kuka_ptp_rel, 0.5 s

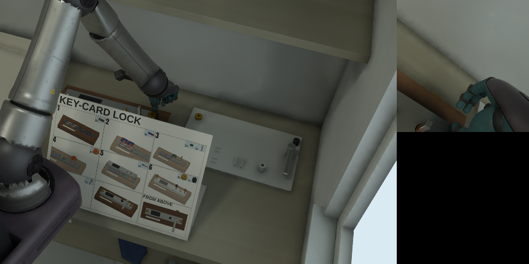R joints -4 46 -18 106 -70 -24 60, 580 -42 889, 0 0 -100, 98 19 0, 23, tips 16 32 123, 24 70 125, 7 70 125, -10 40 66, -22 39 59. Torso joints 738. Base. Camera -358 -563 1938, 63 26 -73, 46 -88 9

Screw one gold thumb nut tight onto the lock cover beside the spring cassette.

PTP_REL {A1 -1.96, A2 -1.59, A3 -1.02, A4 4.48, A5 5.77, A6 -0.92, A7 -5.44}
GRIP(34.3)
SET_thumb({thumb_x -0.2, thumb_y -7.8, thumb_z 0.8})
